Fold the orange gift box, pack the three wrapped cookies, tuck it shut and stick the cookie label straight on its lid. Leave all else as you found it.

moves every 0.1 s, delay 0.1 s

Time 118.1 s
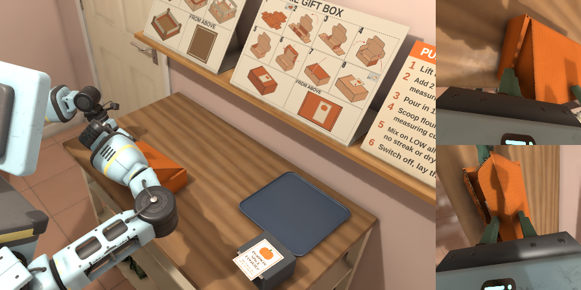C540 R434715490531581550561443555041e467680403 L416727512535592481568462438000e322693520

R497518496e502505498
R499511498
R501506500499500500500
L500511500
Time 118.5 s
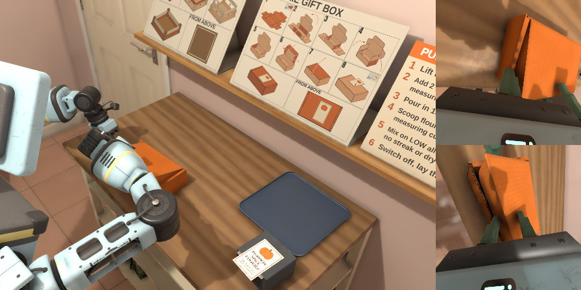C540 R433719489530581551561443555040e467681402 L416727512535592481568462438000e322693520

hold
hold
R498504497495499504500 L500502500
R494507492491499508514 L500492500501502501500
R490509489490498509500 L498476503506512498500
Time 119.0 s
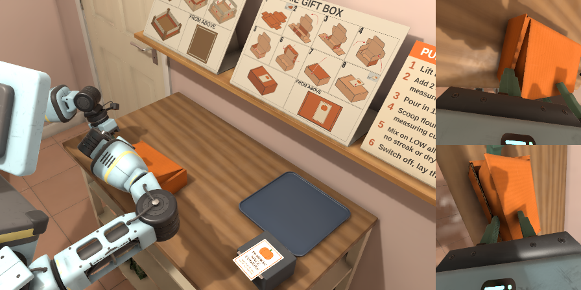C540 R432720488527584547562448558041e467682402 L416726512534592481568462438000e323692520

R489511488491498508519 L496463507511524495500e500480500
R492515491 L496461508515534492500e500479500
R496518495498500502504 L498465507517539491500e501484499
R498517497 L503469505519541489500e502488499
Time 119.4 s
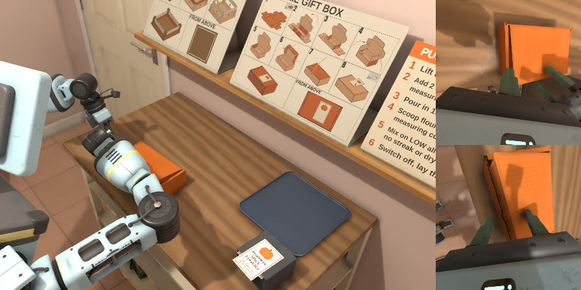C540 R428725484518590539565459564072e468685402 L415712515535592483535470411000e323685520

R499514498 L507472502520542488500
R499513499 L509476499521542488500
R500509500 L511475498521541487500
R500506500 L510480498518537489500
